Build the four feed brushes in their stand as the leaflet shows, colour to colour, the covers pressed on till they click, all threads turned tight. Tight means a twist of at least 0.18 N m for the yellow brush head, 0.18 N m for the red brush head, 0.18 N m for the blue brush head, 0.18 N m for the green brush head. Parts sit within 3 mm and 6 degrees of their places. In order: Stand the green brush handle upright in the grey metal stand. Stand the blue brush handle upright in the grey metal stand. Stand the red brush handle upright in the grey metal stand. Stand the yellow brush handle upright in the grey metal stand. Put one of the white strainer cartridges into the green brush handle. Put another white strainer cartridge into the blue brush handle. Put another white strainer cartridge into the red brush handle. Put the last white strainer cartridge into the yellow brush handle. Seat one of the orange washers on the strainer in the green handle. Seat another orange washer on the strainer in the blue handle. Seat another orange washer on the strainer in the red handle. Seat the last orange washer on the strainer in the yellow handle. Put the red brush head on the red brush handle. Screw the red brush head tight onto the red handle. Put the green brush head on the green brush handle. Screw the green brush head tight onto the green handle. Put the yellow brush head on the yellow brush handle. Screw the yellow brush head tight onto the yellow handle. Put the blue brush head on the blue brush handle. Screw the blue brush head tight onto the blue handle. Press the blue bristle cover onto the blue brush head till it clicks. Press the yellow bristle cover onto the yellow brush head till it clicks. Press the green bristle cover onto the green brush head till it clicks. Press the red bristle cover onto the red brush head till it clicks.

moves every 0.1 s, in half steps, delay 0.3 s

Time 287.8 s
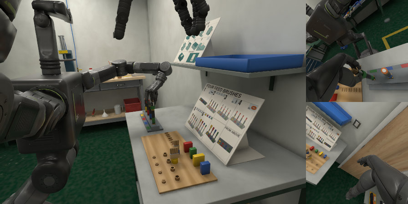C517 R500494316501600500598499520096t515488623i521606624m504606625r487607622l472604602e449510279 L495575490500600496584502554019t516470625i524435625m506436626r490458557l478459551e446523523

hold
L499502501r500499503l501500504
L499510501503502500500r500500502
L499520501506502500500l500500501
L499526501506500500500
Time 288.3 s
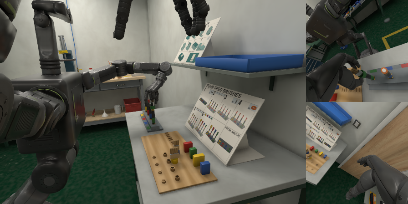C517 R500494316501600500598499520096t515488623i521606624m504606625r487607622l472604602e449510279 L495575490500600496584502554033t515477624i524429625m506429625r490460565l479461558e446523523

L499522501504486501500
L499514501503448500500e473504522
L499504501501412499500e444498540
L497498503499392499500
L496498501499386499500
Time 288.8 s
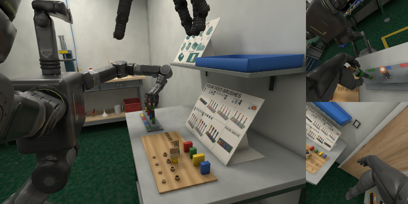C517 R500494316501600500598499520096t515488623i521606624m504606625r487607622l472604602e449510279 L495580490500600500581500558034t515478624i524429625m506429625r490460566l479461560e446524523

L499496501499384499500e406504551
L499496501499384499500
L497496500499386499500e403498534
L499496499499388499500
L499496499499396499500
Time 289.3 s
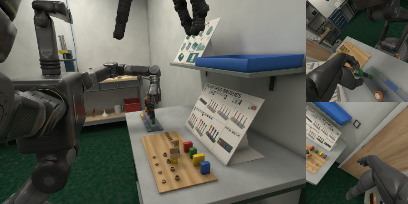C517 R500494316501600500598499520096t515488623i521606624m504606625r487607622l472604602e449510279 L495581490500600501504499600034t515478624i524429625m506429625r490460566l479461560e429525534

L500498500499404499500e441494512
L500498500499412499500
L501498499499414499500
L499498499500414500500e484504504
L500498500500412500500e503514503
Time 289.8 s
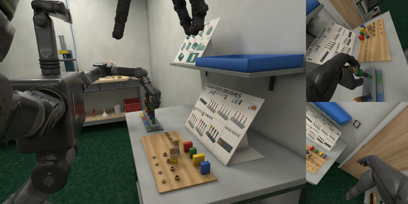C517 R500494316501600500598499520096t515488623i521606624m504606625r487607622l472604602e449510279 L495581490499600500426499567034t515478624i524429625m506429625r490460566l479461560e410525540

L501498501500410500500
L503500500500404500500
L503498500501396499500
L501498499500388500500
L501498501500384500500
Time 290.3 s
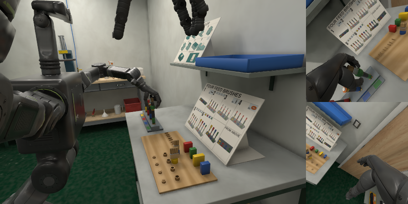C517 R500494316501600500598499520096t515488623i521606624m504606625r487607622l472604602e449510279 L495581490500600499400500500034t515478624i524429625m506429625r490460566l479461560e408525540

L501500501501386501500e611466446
Re497496500 L501500501503386503500
L500498500503386503500
L499498499500386503500e583458433
L496502501500386503500e571450427
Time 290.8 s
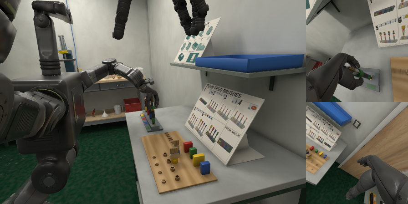C517 R500494316501600500598499520096t515488623i521606624m504606625r487607622l472604602e449511279 L495581490501600499440500420034t515478624i524429625m506429625r490460566l479461560e428520533

L499496504500386503500e557448430
L499498501500400503500t500495500i500505500m500504500e540466447
L499496501500426500500e526476462
L499498501500456500500t499495500i500505500m500504500
Lt499496500i500505500m500504500e506490489
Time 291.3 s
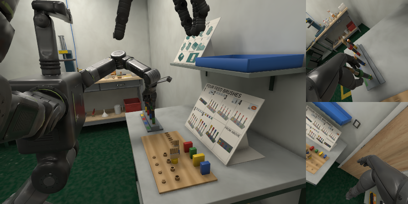C517 R500494316501600500598499520096t515488623i521606624m504606625r487607622l472604602e449510279 L495581490500600500531500405033t515477624i524429625m506429625r490460566l479461560e448510518

Lt500501500i500505500m500504500
L499498501500500500500t500498500i499501500m499500500
L499500501t501492498i499502499m500501499r500500499l500500499
Lt502485496i499504498m500503498r500500497l500500497
Lt502484496i499507498m500506498l501500497
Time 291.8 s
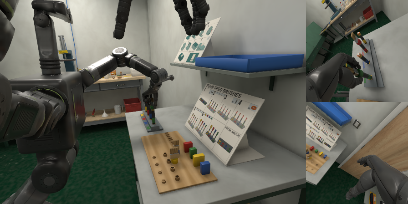C517 R500494316501600500598499520096t515488623i521606624m504606625r487607622l472604602e449510279 L495580490500600500555500416024t515475625i524436626m506435625r490460566l479461560e451506512

Lt501487496i499508498r500500497
Lt501487497m500507498r500500497l501499497
L496498501r500500497
Lm500506498r500500497l500500498
L497498503t501486496r500500497l500500498
hold
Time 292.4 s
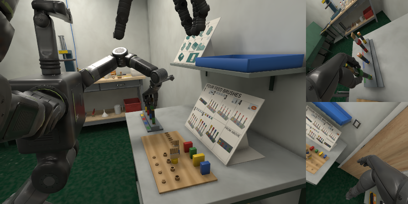C517 R500494316501600500598499520096t515488623i521606624m504606625r487607622l472604602e449510279 L495581490500600500555500417021t515471624i524435626m506434625r490460562l479461556e451506512

hold
Lr499499498l500499499
L497498503500508500500t501482495i498510497m500508497
L497498503500522500500t501481494r500499499l500499499
L497500503500548500500i499511497r500498499l500499499
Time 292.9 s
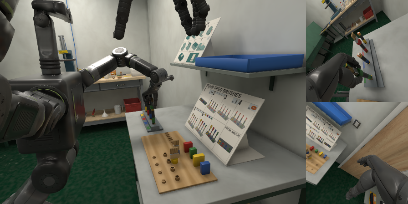C517 R500494316501600500598499520096t515488623i521606624m504606625r487607622l472604602e449510279 L495580490500600500555500417021t515471624i524435626m506435625r491460558l479460553e451506512

L499500501500580500500
L499498501500604500500e457488533
L497498503500614500500
L497500503500612500500
L497500503500614500500e419534572
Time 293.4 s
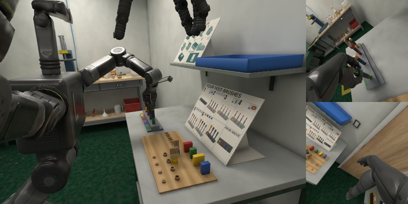C517 R500494316501600500598499520096t515488623i521606624m504606625r487607622l472604602e449510279 L495581490500600500519500402021t515471624i525436626m507435625r490458556l478458551e448505515

L499500501500614500500
L499500501499614499500e396564575
L499500501499612499500
L499500504499610499500
L500498503499606499500
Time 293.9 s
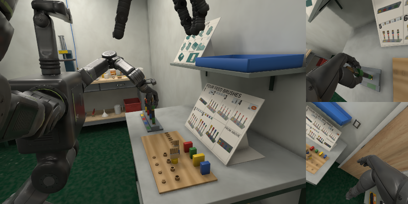C517 R500494316501600500598499520096t515488623i521606624m504606625r487607622l472604602e449510279 L495581490499600500431499428021t515471624i525436626m507435625r490458556l478458551e431509529

L500498503499598499500
L500500503499590499500e455522512
L501500501499588499500
L501498501497584500500
L503498503497584500500e509522503
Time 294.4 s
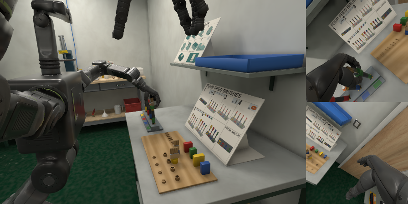C517 R500494316501600500598499520096t515488623i521606624m504606625r487607622l472604602e449510279 L494581490499600501400499508021t515471624i525436626m507435625r490458556l478458551e409521539

L503500503497588500500
L501500501499590499500
L500498500500596500500
L500498500500606500500
L500500500500612500500
